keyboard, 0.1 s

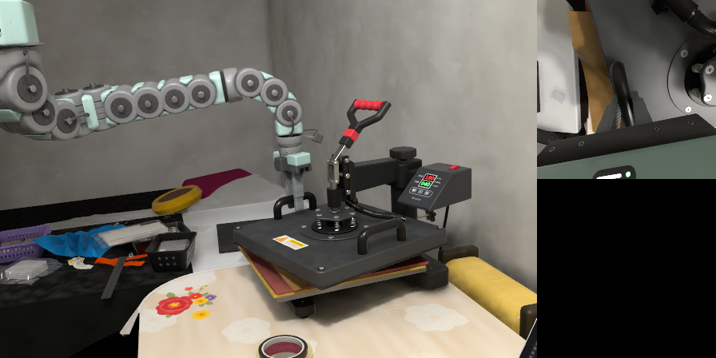R 39 427 1436, 2 100 -1, 52 -2 -85, 22. Base. Camera 1382, -2 24 97, 100 8 0

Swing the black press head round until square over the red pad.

> d2 w13 e3 x6
